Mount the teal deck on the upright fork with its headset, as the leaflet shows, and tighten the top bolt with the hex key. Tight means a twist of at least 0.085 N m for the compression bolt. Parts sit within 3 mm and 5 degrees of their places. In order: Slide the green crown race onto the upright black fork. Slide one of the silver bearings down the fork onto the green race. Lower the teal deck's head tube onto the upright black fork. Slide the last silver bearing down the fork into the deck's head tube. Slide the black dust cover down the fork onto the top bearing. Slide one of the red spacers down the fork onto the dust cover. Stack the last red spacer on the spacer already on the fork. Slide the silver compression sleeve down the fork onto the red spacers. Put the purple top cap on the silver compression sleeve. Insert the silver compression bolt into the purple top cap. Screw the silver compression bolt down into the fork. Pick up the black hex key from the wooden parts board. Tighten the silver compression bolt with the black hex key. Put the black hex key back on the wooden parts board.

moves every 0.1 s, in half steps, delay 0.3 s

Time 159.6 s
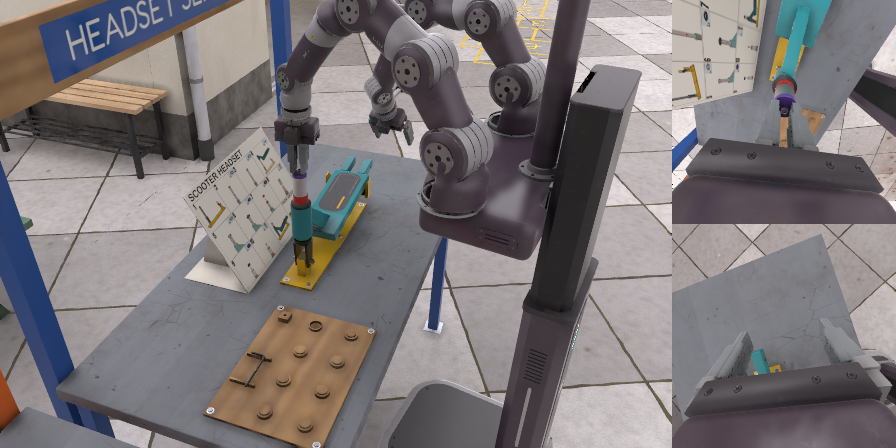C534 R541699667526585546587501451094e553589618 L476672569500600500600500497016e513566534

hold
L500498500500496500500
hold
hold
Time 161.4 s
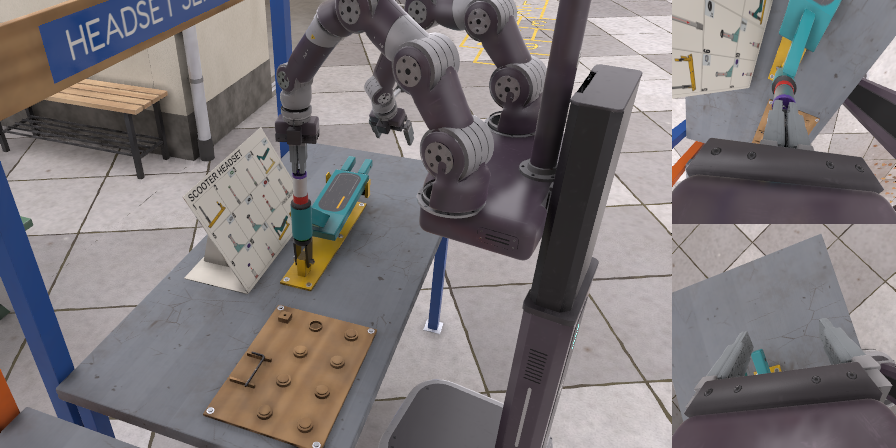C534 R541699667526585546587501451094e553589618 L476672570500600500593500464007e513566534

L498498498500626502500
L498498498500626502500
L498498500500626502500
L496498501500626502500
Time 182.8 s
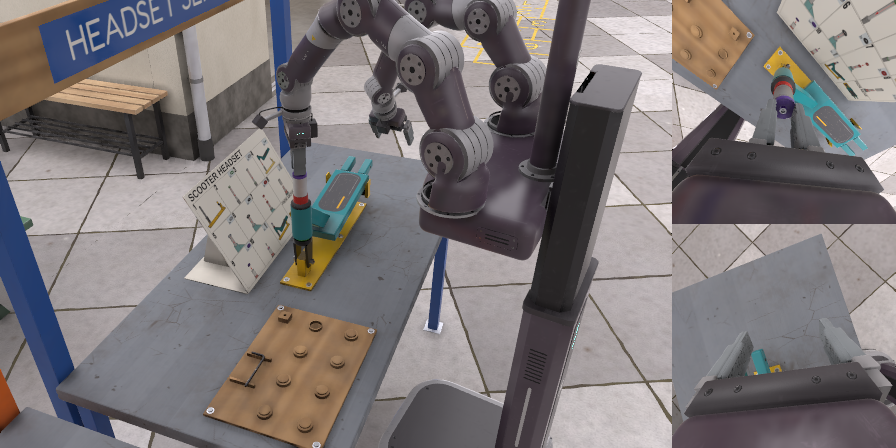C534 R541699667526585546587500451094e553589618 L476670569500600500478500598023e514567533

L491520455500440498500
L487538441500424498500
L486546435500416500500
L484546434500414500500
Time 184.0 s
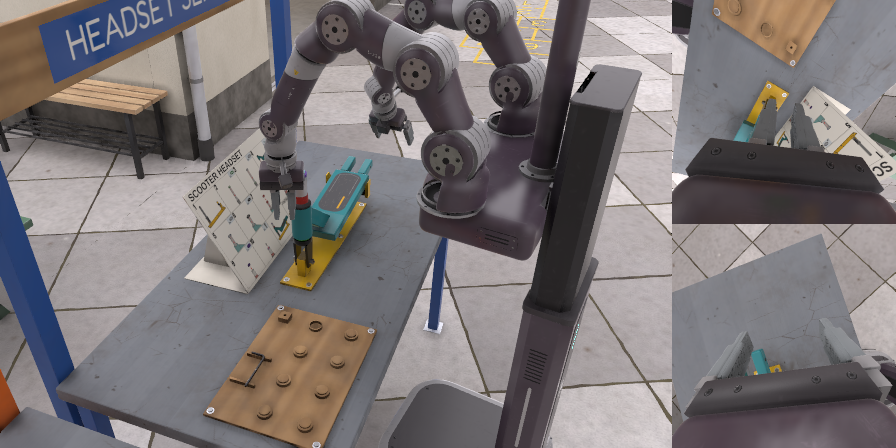C534 R541699667526585546587501451094e553589618 L468688538500600500401500485023e502572520

L486544437500416500500
L486544437500414500500
L486544437498414500500
L486544437498414500500
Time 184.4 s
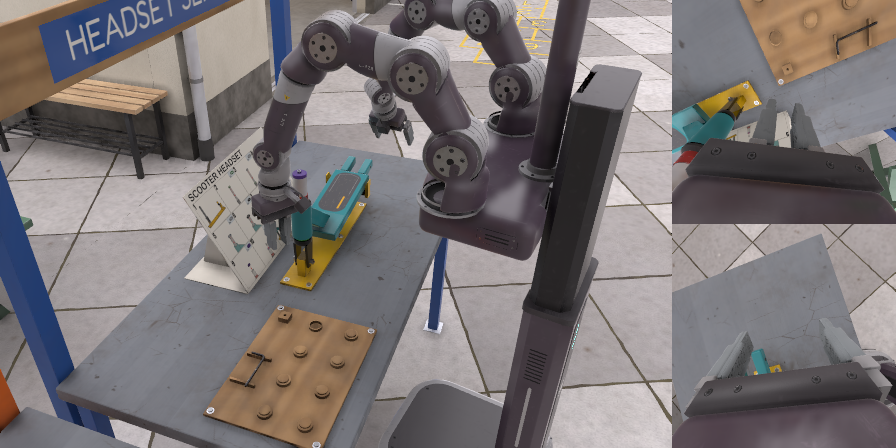C534 R541699667526585546587501451094e553589618 L465698525500600501428501431023e496579514

L485542440500416500500
L485544440500414502500
L486544437500414502500
L488544437500414500500
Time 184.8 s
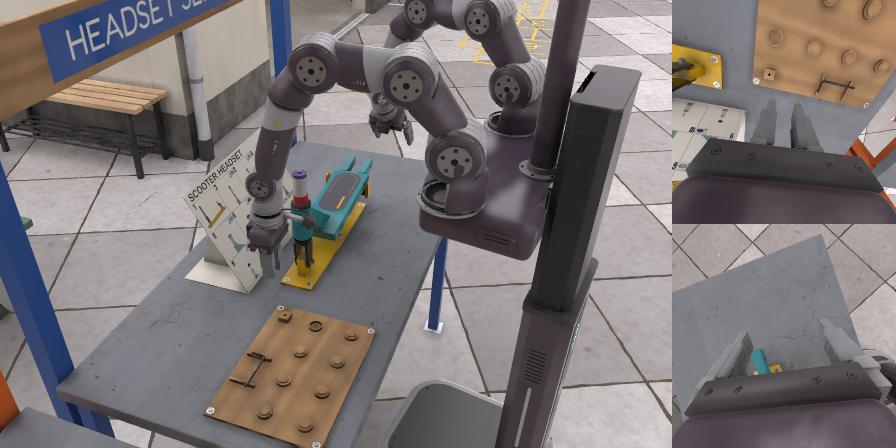C534 R541699667526585546587501451094e553589618 L462708512501600500482500402023e489586507

Re500502500 L486544437500416500500e469540458
L484544438498414500500
L484544438498414502500
L487546439500416502500
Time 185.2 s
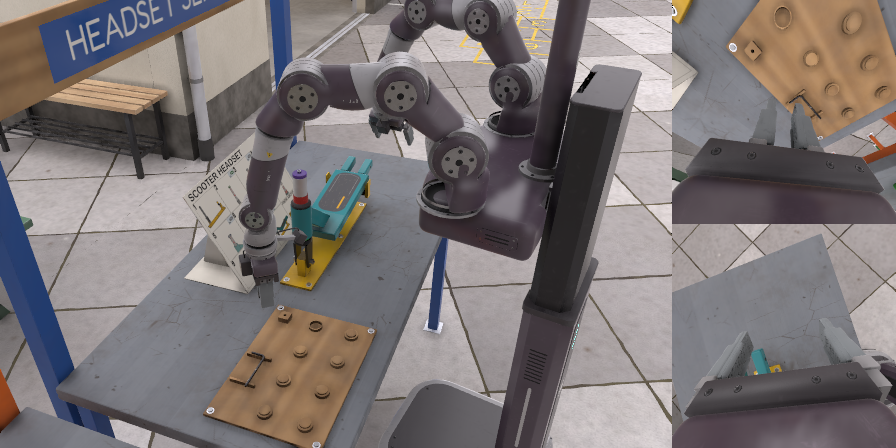C534 R541699666526585546587501451094e553589618 L459717499501600501543500410023e484595498

L490548447500426502500
L492550459500440500500
L494548475498464500500
L498542488
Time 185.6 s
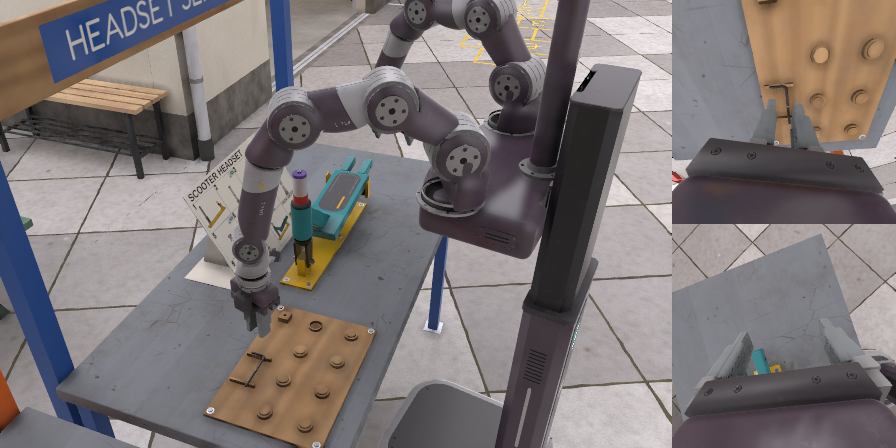C534 R541699666526585546587501451094e553589618 L456728487500600501587500450023e481605488

L500528498
L502516502
L502506502
hold
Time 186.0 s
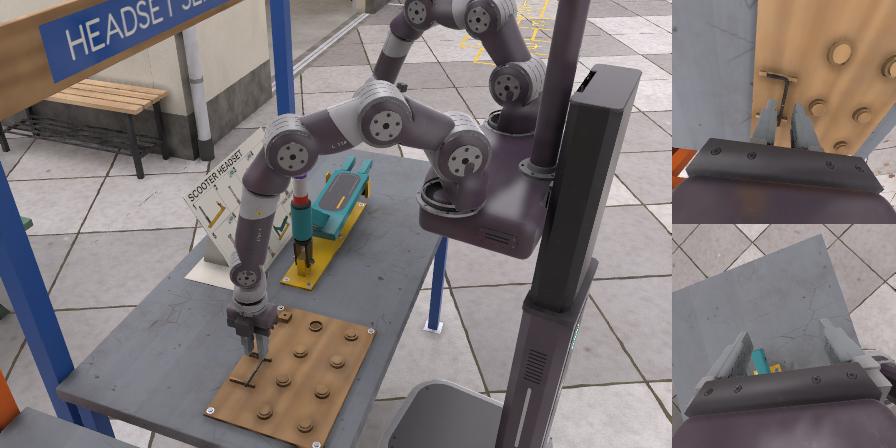C534 R541699666526585546587501451094e553589618 L455737483501600500593499465023e479614486

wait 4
L502498502
hold
hold
hold
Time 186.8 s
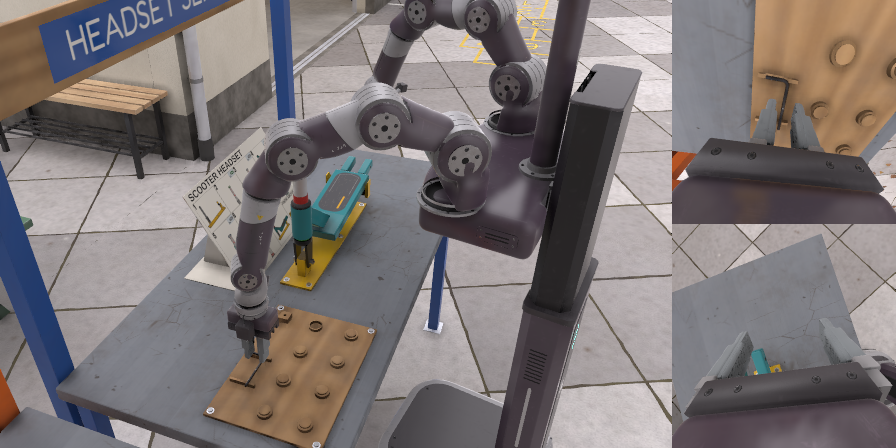C534 R541699666526585546587501451094e553589618 L455738483500600500593500464023e479615486

L502512500
L502528500
L502534500
L502532502
L504522501
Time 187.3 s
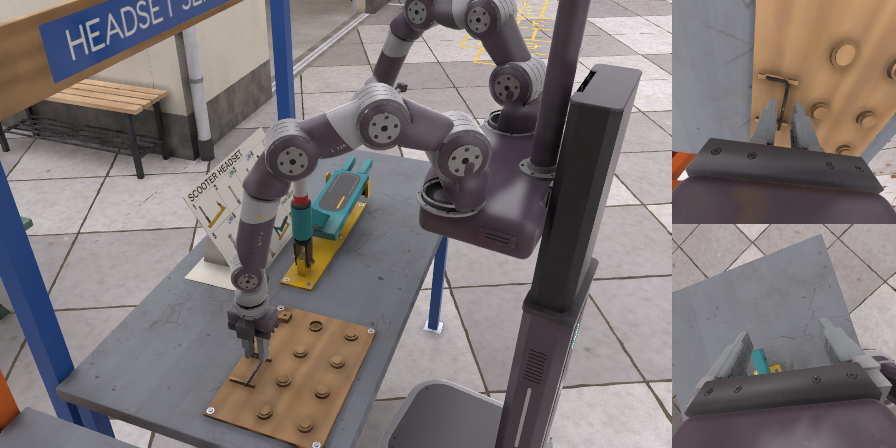C534 R541699666526585546587501451094e553589618 L455740484500600500593500464023e479618486

L502512500500500502492
L502504500
L502502500
hold
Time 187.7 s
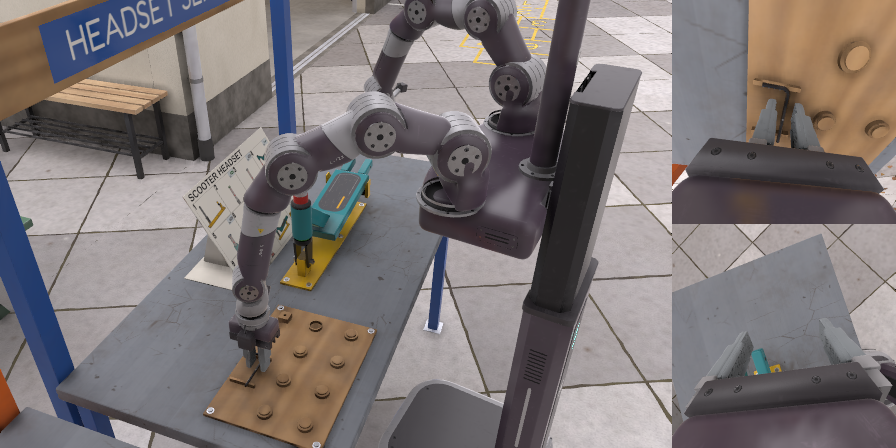C534 R541699666526585546587501451094e553589618 L455746484500600500593500464023e479623486

hold
L502498500500500500484
hold
hold
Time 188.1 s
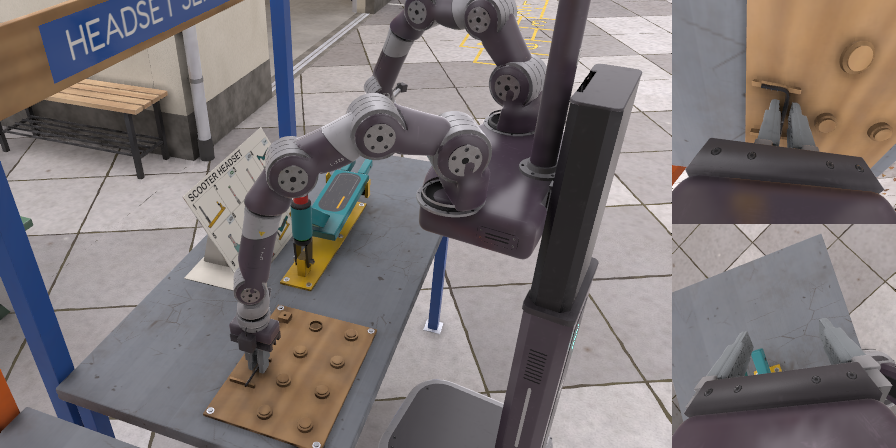C534 R541699666526585546587501451094e553589618 L455747484500600500593500464015e479624486

hold
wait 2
L502478502
L503456506500502502500
L505438519500518510500
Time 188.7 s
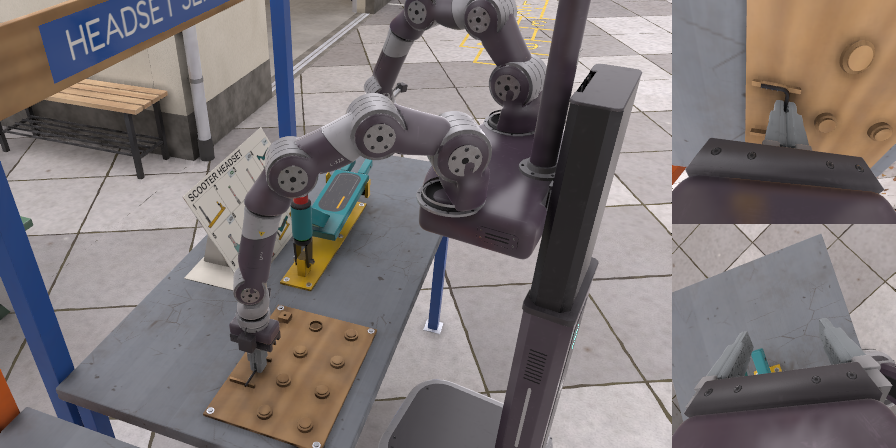C534 R541699666526585546587501451094e553589618 L455747484500600500593500464005e479624486

L509430535497536519500
L513424555492556530500
L513420569490568538500
L514416579488574542500
